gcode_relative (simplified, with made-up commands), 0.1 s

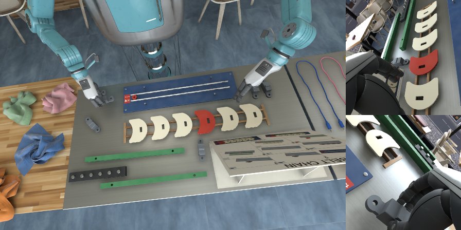R 354 -247 67, -2 0 -100, 98 18 -2, 22, tips 15 28 124, 22 65 125, 4 65 125. L 452 383 153, 0 0 -100, -59 81 0, 96, tips 15 12 123, 21 -106 124, 4 -106 125. Base. Camera 755 119 736, -38 -5 -93, 11 99 -10

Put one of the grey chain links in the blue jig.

T1 G91 G1 X-1.9 Y26.6 Z0.4 A-0.4 B1.1 C-1.1 S7.0
T1 M100 (thumb) -0.1 -3.1 1.0
T1 M100 (index) 0.2 2.0 0.0
T1 M100 (middle) 0.5 1.1 0.2
